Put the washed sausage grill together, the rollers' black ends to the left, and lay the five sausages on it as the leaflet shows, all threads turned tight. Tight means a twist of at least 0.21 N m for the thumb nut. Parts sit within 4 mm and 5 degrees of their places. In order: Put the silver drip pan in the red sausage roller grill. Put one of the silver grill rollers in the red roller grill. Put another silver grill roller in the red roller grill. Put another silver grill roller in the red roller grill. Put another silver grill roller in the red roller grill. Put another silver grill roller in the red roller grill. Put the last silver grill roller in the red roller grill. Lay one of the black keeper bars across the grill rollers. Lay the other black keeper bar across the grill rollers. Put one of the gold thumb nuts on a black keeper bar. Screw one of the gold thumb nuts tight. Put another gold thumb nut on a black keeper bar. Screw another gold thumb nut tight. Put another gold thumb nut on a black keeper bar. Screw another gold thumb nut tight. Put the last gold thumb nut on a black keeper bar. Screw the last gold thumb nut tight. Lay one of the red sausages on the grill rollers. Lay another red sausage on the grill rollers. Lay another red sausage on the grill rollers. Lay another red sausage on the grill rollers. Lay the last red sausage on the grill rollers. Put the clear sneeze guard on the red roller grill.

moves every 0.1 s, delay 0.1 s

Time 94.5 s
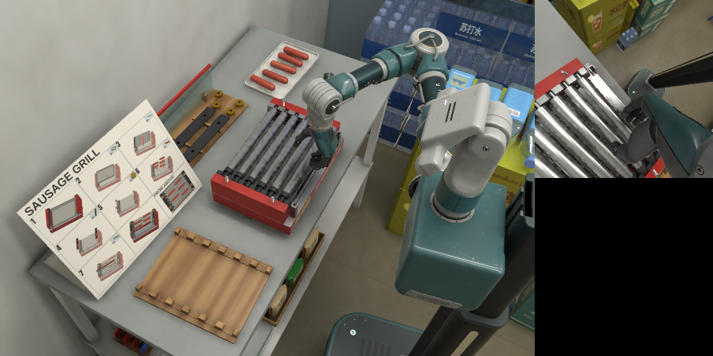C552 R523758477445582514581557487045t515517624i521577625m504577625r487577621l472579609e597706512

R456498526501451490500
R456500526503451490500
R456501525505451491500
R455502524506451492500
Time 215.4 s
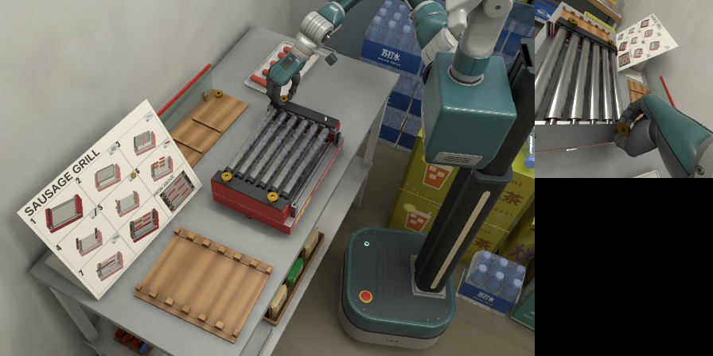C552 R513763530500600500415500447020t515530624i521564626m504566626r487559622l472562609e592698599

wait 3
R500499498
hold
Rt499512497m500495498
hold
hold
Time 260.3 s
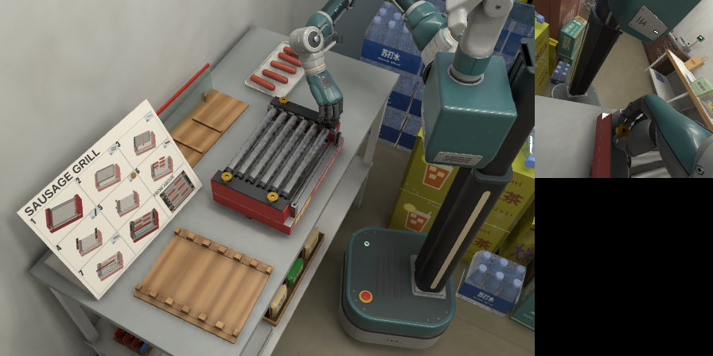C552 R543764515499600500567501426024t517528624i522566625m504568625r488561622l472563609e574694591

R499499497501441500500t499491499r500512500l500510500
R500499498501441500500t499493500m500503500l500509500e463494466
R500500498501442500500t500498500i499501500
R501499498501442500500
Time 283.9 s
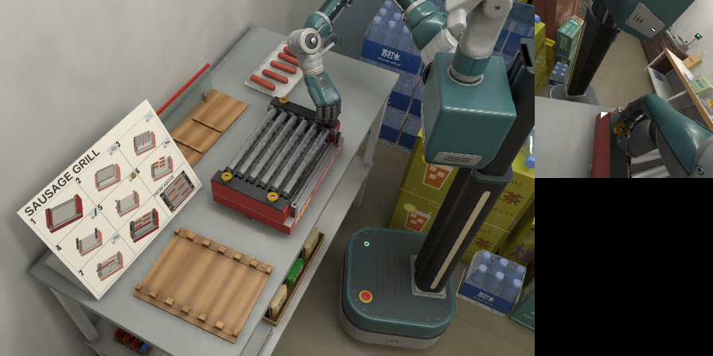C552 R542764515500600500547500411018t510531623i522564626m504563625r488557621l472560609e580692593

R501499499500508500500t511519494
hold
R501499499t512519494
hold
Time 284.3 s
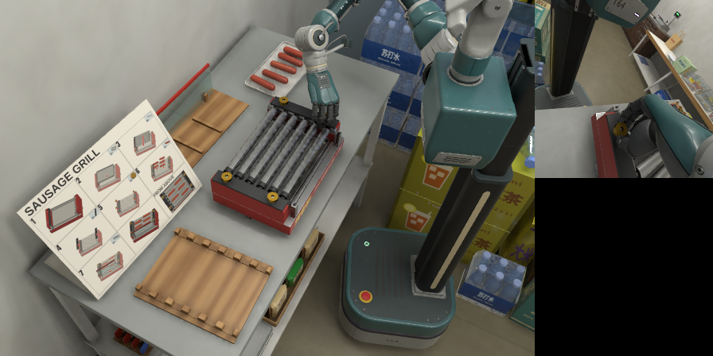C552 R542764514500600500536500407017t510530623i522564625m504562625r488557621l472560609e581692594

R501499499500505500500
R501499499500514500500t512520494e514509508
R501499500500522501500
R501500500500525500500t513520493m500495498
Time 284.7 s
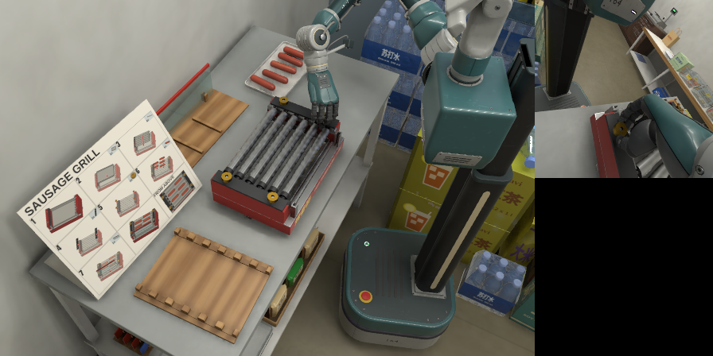C552 R542764514500600500529500404017t511530623i522564625m504562625r488557621l472560609e583693595

R501499499500521500500e520508508
hold
Rt514520493
R501499499501501500500t515521492i498486495m500493497
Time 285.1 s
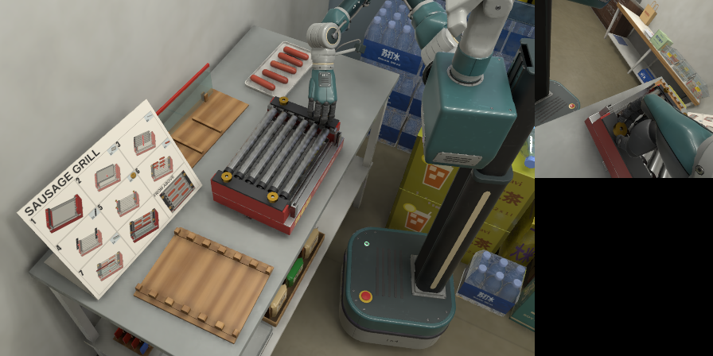C552 R542764515500600499503499400017t511531623i522564625m504563625r488557621l472560609e590696598

hold
hold
R502500499500510500500t515522492i497485495
R502500499500520500500t516523491i497484494e517509506
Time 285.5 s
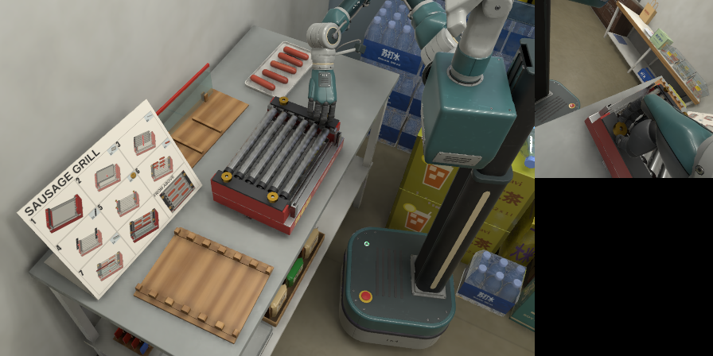C552 R542764515500600500503500400017t512531623i522564625m504562625r488557621l472560609e590696598

R502499499500526500500
R502499499500525500500t516524491
R501499499500517500500
hold
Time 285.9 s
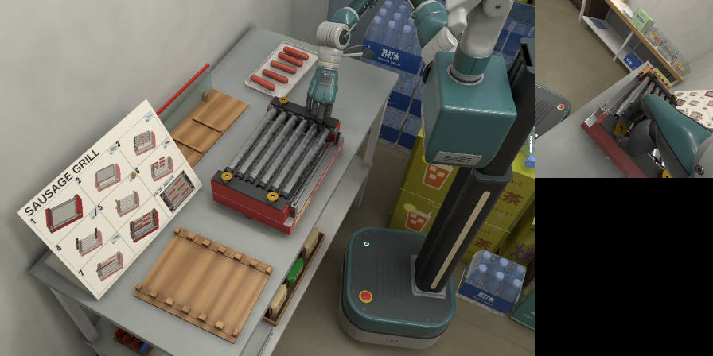C552 R542764515500600500474500403018t511530623i521565626m504562625r488557621l472560609e596698600

hold
hold
Rt509512497i499492498m500498499
Rt499500500i500499500m500501500
Rt500499500i500501500r500501500l500501500
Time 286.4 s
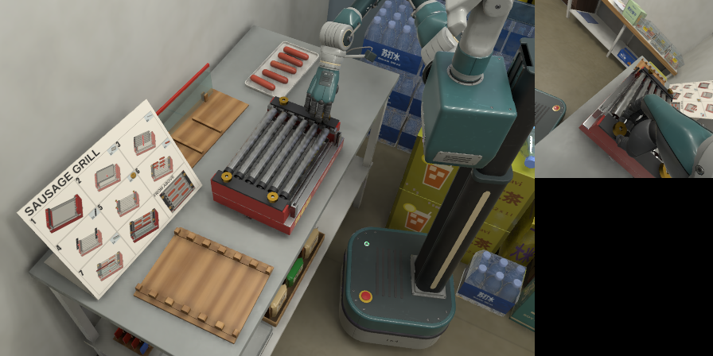C552 R542764515500600500469500405018t511530623i521565626m504561625r488557621l472560609e597699600

R502500499t501498500i500501500m500502500r500502500l500502500
Rt502498500i500502500m500502500r500503500l500503500
Rt502497500i500502500m500503500r500504500l500504500
Rt503492500i500508499m500509500r500509500l500510501
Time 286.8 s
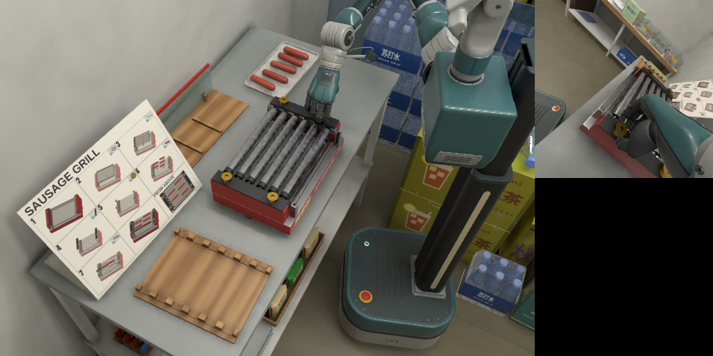C552 R542764515500600500468500405023t510528624i521568626m504564625r488559621l472562609e597699601

Rm500510500r500509500l500511501
Rt503495501i500503500m500507500r500510500l500510500
Rm500502500r500507500
hold
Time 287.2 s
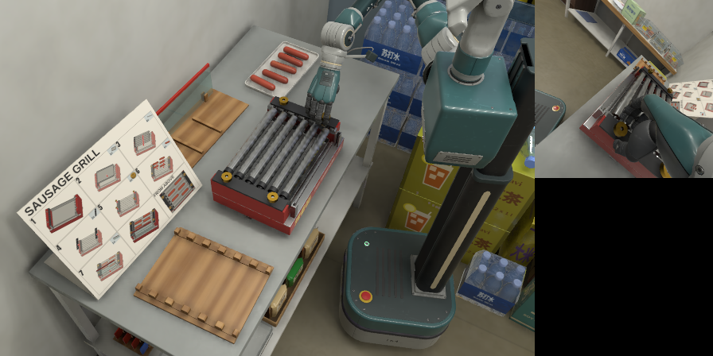C552 R542764515500600500468500405039t514520624i521574625m504574625r488570621l472574609e597699601

Rt501501500m500499500
hold
hold
R501495498
R500491498
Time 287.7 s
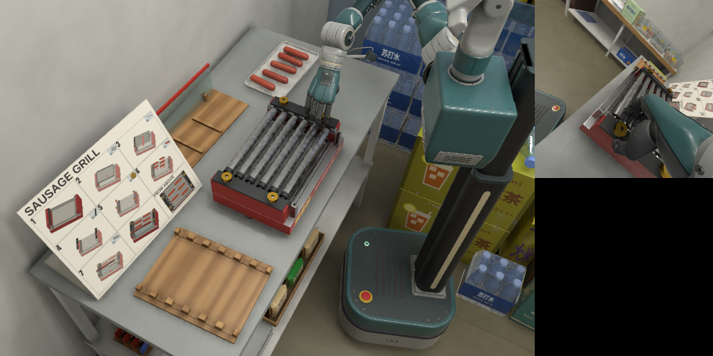C552 R542764515500600500468500405037t515521624i521573626m504573625r488573621l472575609e597699601

R498484497500496501500
R493482496501490501500
R484485493501478500500
R475491490501466499500
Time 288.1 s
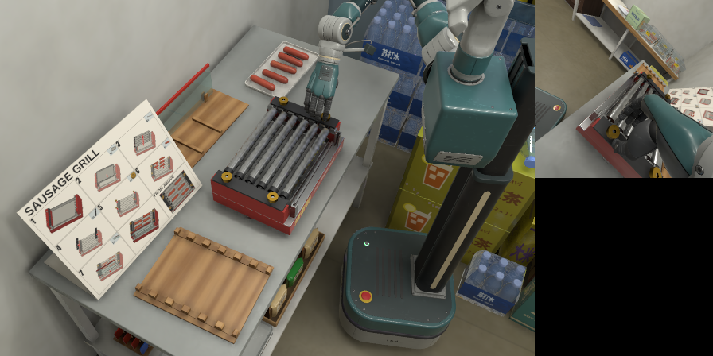C552 R539758514499600501482501402037t515521624i521573626m504573625r488573621l472575609e592696599

R469497490500456499500
R468500492500451500500
R470501497500448501500
R473501502500448501500
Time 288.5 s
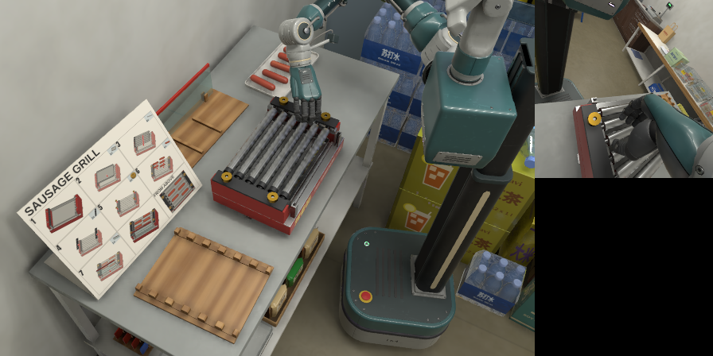C552 R528757511500600501537500407037t515521624i521573626m504573625r488573621l472575609e574694591

R476501508500448500500
R479502514501448500500
R483502521501448500500e471499470
R486502527501449501500
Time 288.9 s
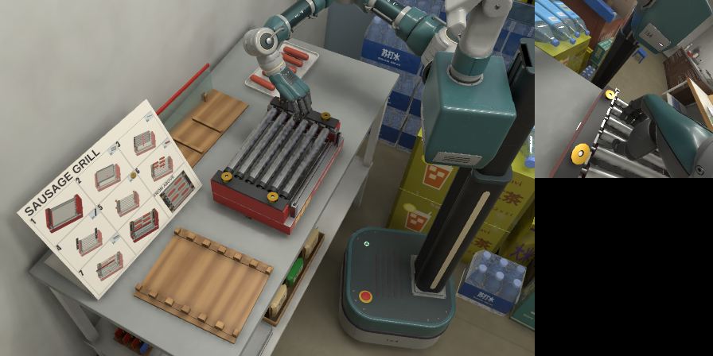C552 R517758516500600499593500464037t515521624i521573626m504573625r488573621l472575609e552696574

R489501531502451501500e487488481
R491501532502454501500e492477483
R493500526502464501500e497477488
R496499518502476501500e500483493
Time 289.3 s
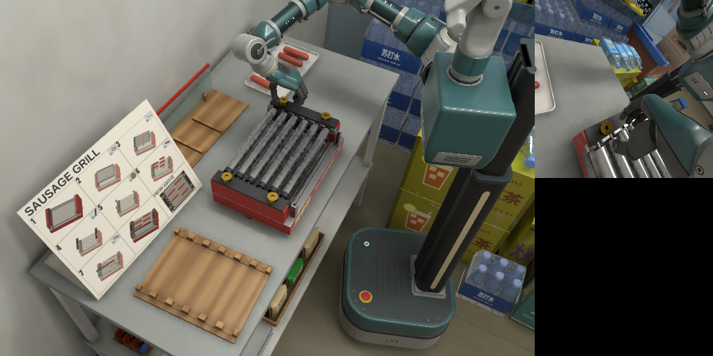C552 R513758527500600499598500520037t515521624i521573626m504573625r488573621l472575609e549692569

R499500510501488501500
hold
hold
R500500499501500500500
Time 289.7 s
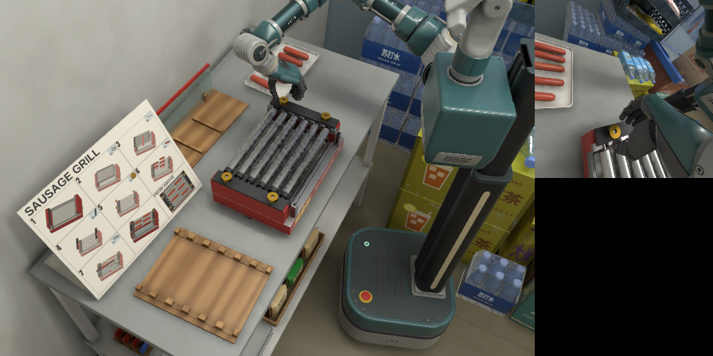C552 R512759530500600500594500535037t515521624i521573626m504573625r488573621l472575609e549688568

hold
hold
R501504499
R500508499
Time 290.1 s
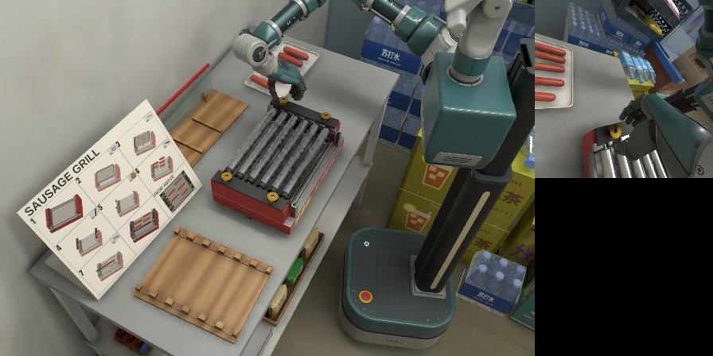C552 R512759530500600500594500535037t515521624i521573626m504573625r488573621l472575609e549688567

R500512500
R500511499
R501509499
R501506499t500503500i500496500m500498500r500498500l500497500
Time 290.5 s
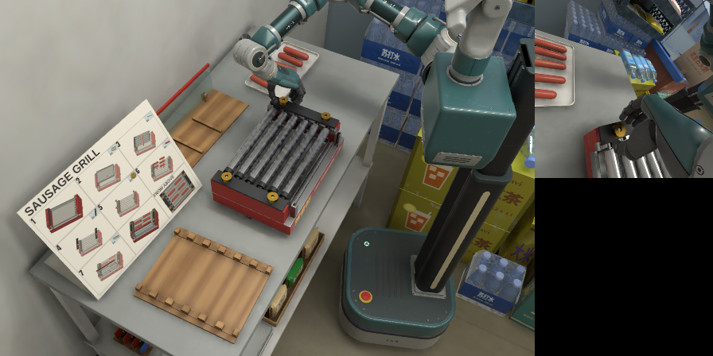C552 R512763530500600500594500535037t515521624i521573626m504573625r488573621l472575609e548690567

Rt500508500i500490500m500492500r500492500l500491500
Rt500512500i500488500m500488500r500488500l500488500
Ri500493499l501495500
Rt500504500i499499499m500495500r500495500l501495500
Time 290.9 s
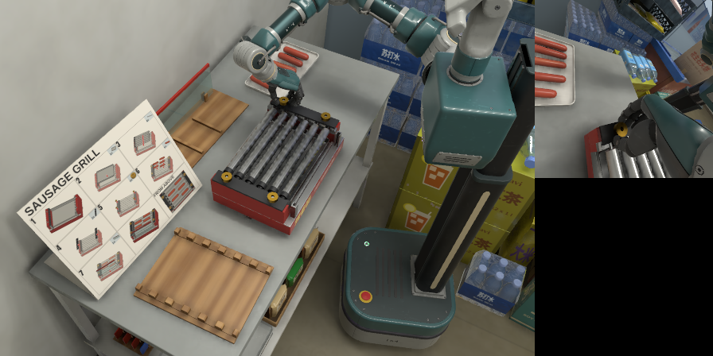C552 R512764530500600500594500535022t515528625i522566627m504564625r488564622l472566609e548691567

Rt501505498i499493498m500500499r500495500l500495500
Rt502516494i499487496m501497498
Rt502520493i499484496m501496498
Rm501495498
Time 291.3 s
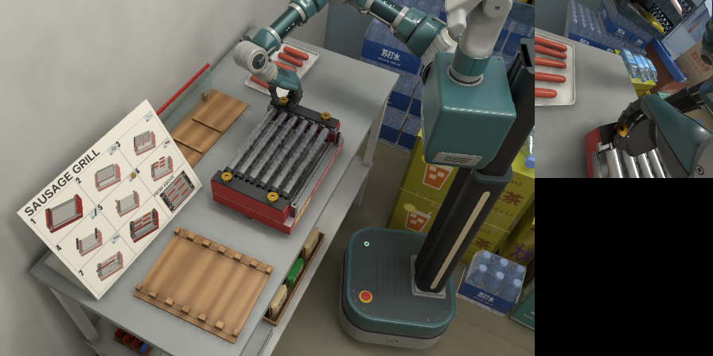C552 R512765530500600500594500535019t515530624i521565626m504564625r488558622l472560609e548691567

Rt502520494i499484496r500499500
R501499499500502500500t502520493i499484495m500494498
R501499499500510500500t502521493
R501500499500520501500i499484495
R501500498500534501500
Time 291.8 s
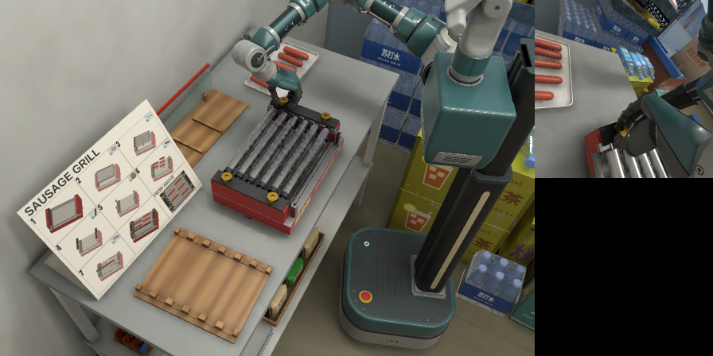C552 R512764530500600500596500526019t514530624i521565626m504563625r488557622l472560609e548691567

R502499498500542500500e511504515
R502499499499539500500t506518494i499486495m500496498
R501499499499530500500t509519494
R501499498500517500500t512520494m500494498
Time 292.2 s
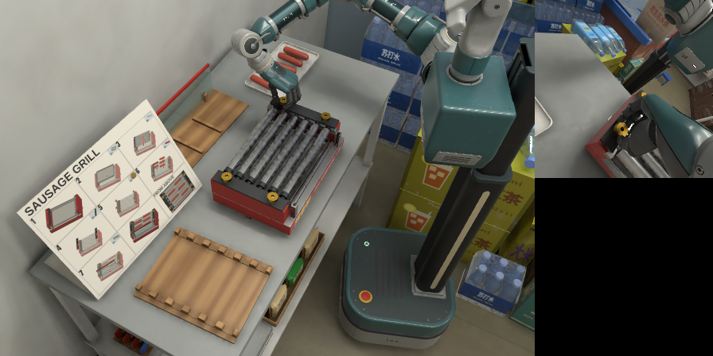C552 R512765531500600500597500476017t508531623i523562626m504563625r488557622l472560609e552692572

R501499498500507500500t514521493i497487496
Rt515521493
hold
Rt516520493m501497498
R501499499500506501500t516519494m501497499
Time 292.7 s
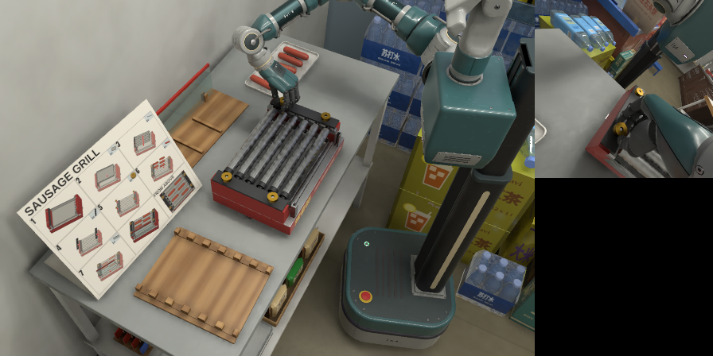C552 R512765530500600500594500466017t508531623i522564626m503562625r488557622l472560609e553693574

R501499499500516501500
R502499499500525501500t516518495i498487496m500497499
R502499499500528500500t516517495
R502499501500523500500
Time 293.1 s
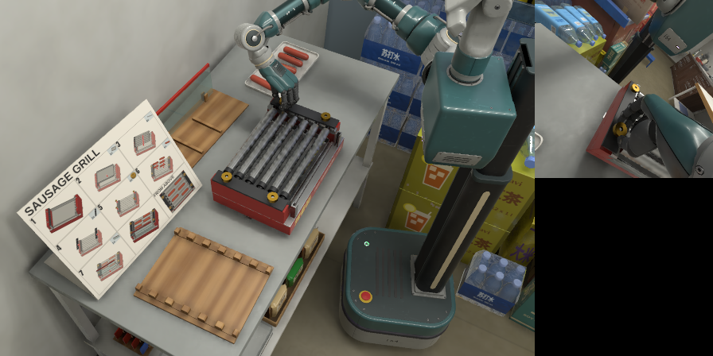C552 R512764530499600500587501450017t509531623i522564626m504561624r488557622l472560609e556693577

R503499502500513500500t514515496e508499507
Rt514514496i499488496m500501500
Rt514513496
hold
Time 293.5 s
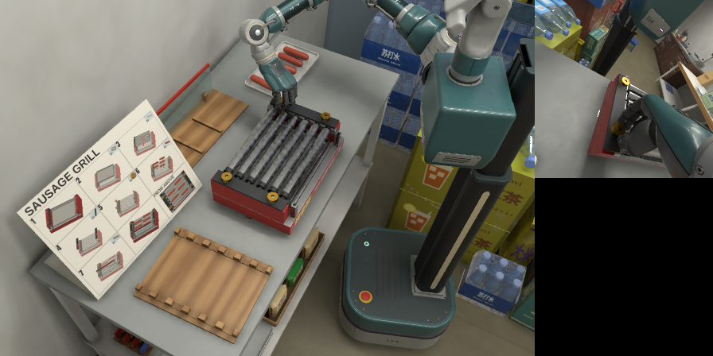C552 R511764529500600500575501433015t508532623i521563626m504559624r488557622l472560609e559693580

Rt510510497i499491497
Rt504503500i500497499
Rt501500500i500501500r500501500l500501500
R503499502t502499500i500502500m500501500r500502500l500502500
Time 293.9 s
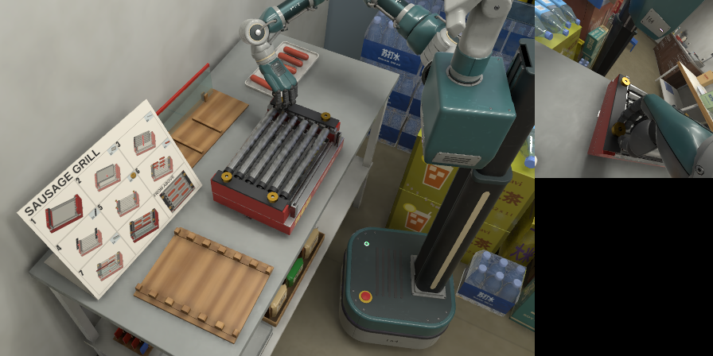C552 R512765529500600500574500433016t506531623i521564626m504560624r488557622l472560609e559693580

Rt503498500i500502500m500502500r500503500l500503500
Rt503498500i500502500m500503500r500503500l500503500
Rt503496500i500506500m500506500r500507500l500507500
Rt505492501i500508500m500511501r500512500l499513500
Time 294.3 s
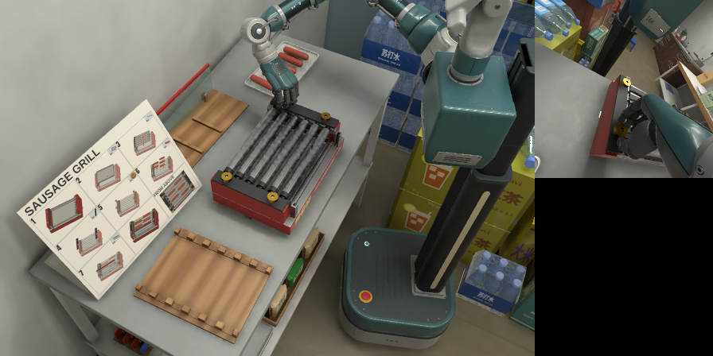C552 R512764530500600500574500433023t508527623i522566626m504563624r488560622l472563609e560693581

Rt506493501i500506499m500510501r500512500l500510500
Rt505496501m500505501l501507500
hold
hold
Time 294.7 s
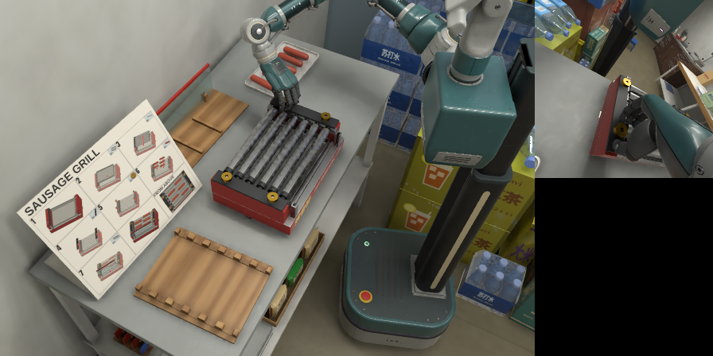C552 R512764530500600500574501433038t514520624i522573625m504573625r488573622l472575609e560693581

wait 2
R501495499i499499500
R501490500500501500500t500502500i499498500m500498500r500498500l500498500
R499483505500505500500t501505499i500499500m500499500
R497481513500512500500t501511498i500496500m500498500
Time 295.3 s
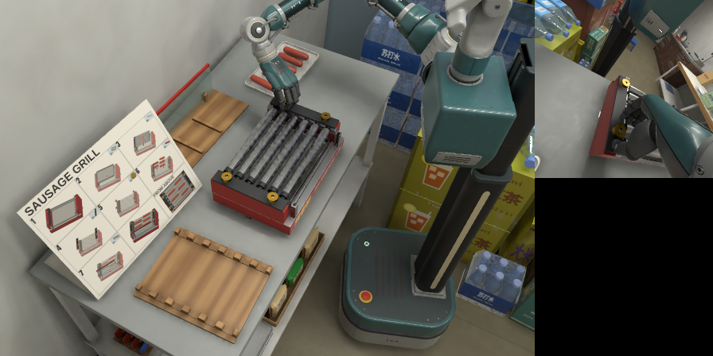C552 R512762530500600500574500432036t515521624i521572625m504572625r488573622l473575609e561692581

R492488528500525500500t500502500i501500500m501500500
R488500542500538500500t500506499i500497499m500498499
R486515552500546500500t499495501i500501500m500499500e533511524
R485524554500548501500t500496501e532513522
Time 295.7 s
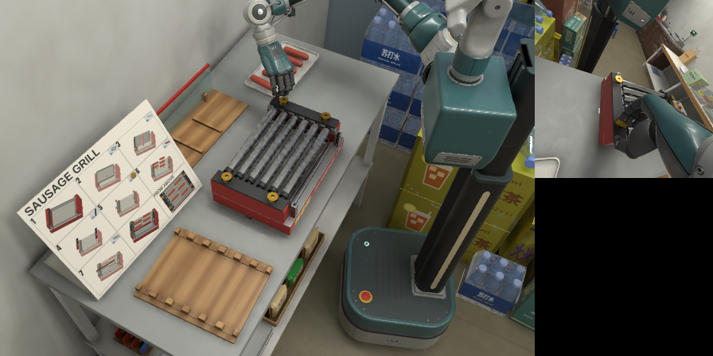C552 R509758541500600501549501413029t515527624i521570625m504571625r488572622l473574609e568692587

R485530554500548501500i500501501m500501501e532521521
R484532554500548501500e530523518
R485533553500547500500
R486530549500544501500
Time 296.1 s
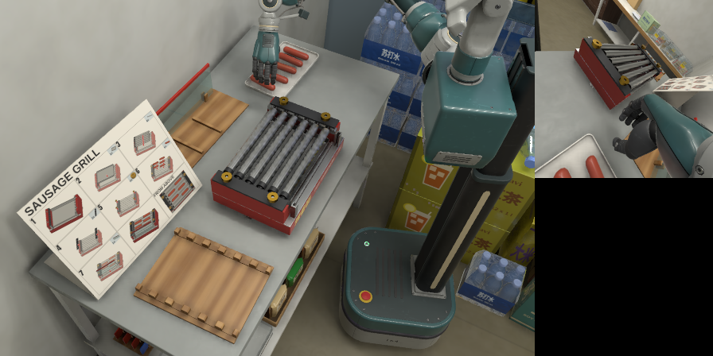C552 R501771565500600500476500403033t515523625i521571625m504571625r488572622l473574609e583701596

R490523538501534501500
R493515525501523501500e509510504
R497507511501512501500e505510503
Re502505501
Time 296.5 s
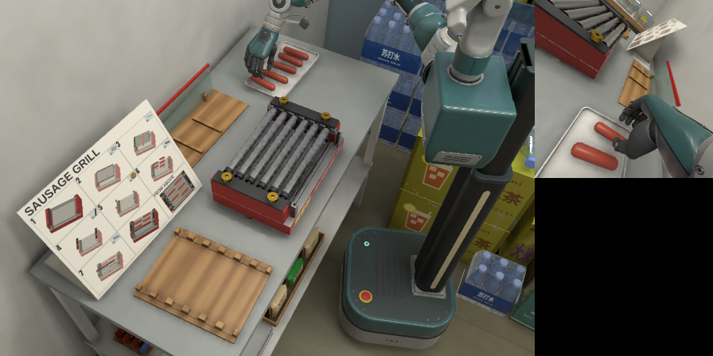C552 R497779579500600500440500420033t515523625i521571626m504571625r488572622l473574609e586704598

R501499499
hold
hold
hold
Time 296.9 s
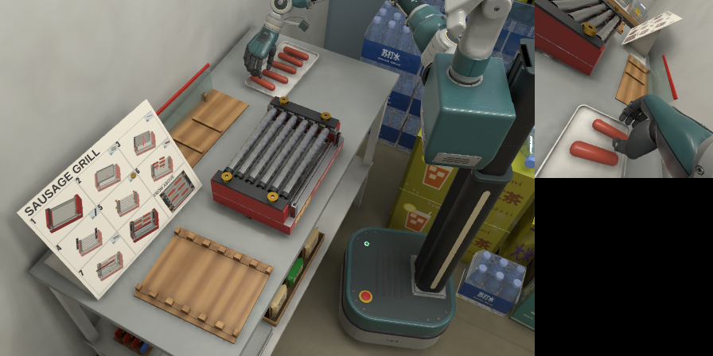C552 R497780580499600500436500423033t515523625i521571626m504571625r488572622l473574609e587705598

R501501499498499501500
R501502499496498503500
R502506499494497505500
R502510498493497506500
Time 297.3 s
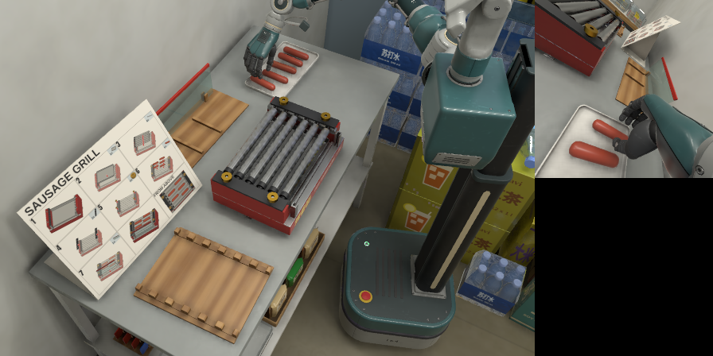C552 R497781580496600496439494421033t515523625i521571626m504571625r488572622l473574609e588707599

R502515498494497504500
R502517498496498503500
R501516498
R501513499
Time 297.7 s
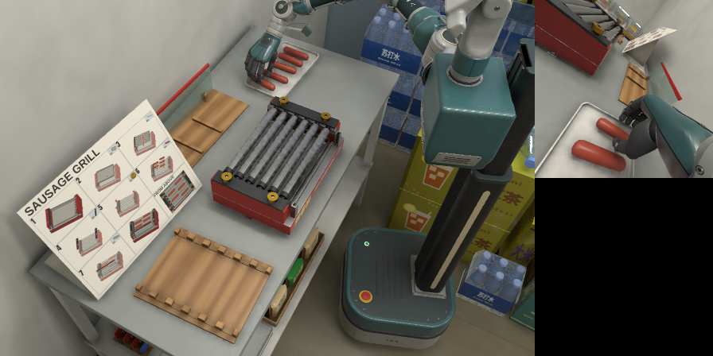C552 R497787579492599489441486420033t515523625i521571626m504571625r488572622l473574609e588711599

R501508499
R501504499
hold
hold
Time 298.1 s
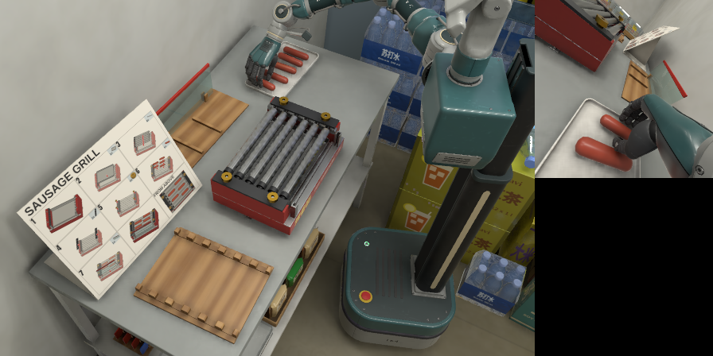C552 R497790579492599489441486420033t515523625i521571626m504571625r488572622l473574609e587712599

Rt500504500i500497500m500497500r500497500l500498500
Rt500506500i500491500m500491500r500492500l500492500
Ri500494500m500492500r500490500l500490500
Rt500505500i500494500r500495500l500495500
Rt500502500i500496500r500496500l500496500
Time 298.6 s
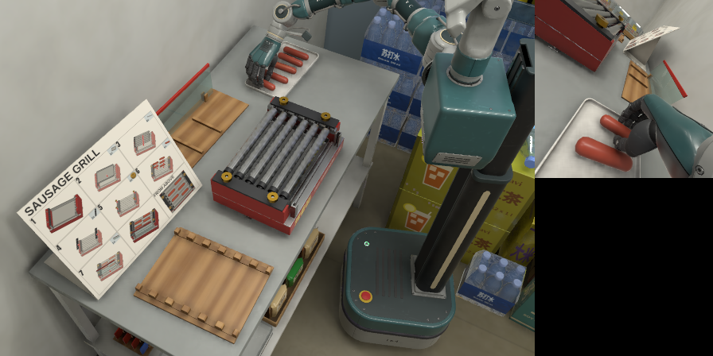C552 R497790579492599489441486420021t515528625i521564626m504564626r488565622l472567609e587712598

R501500499t500504498i500497499m500499499r500495500l500495500
Rt500509497i500496498m500498499
Rt501512497i499495498m500497499r500498499
Rr500498499
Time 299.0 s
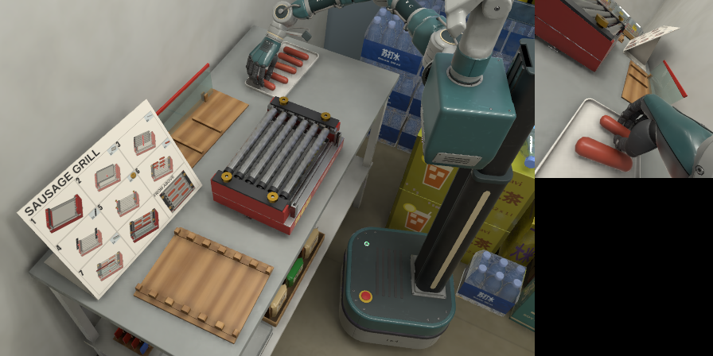C552 R497790579492599489441486420019t515528624i521563625m504563625r487561622l472561609e587712598

Rt500511497i500494498m500497499
Ri500493498r500499500l500499500
hold
Rr501498499
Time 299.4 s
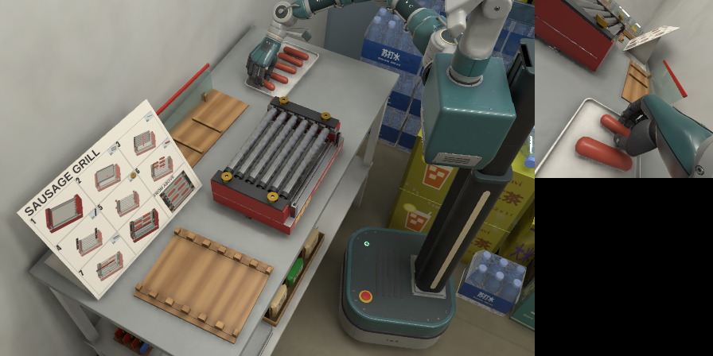C552 R497790579492599489441486420017t516530624i521563625m504562625r487561622l472560609e587712598

hold
R501497499
R501492499
R501483496500499500500
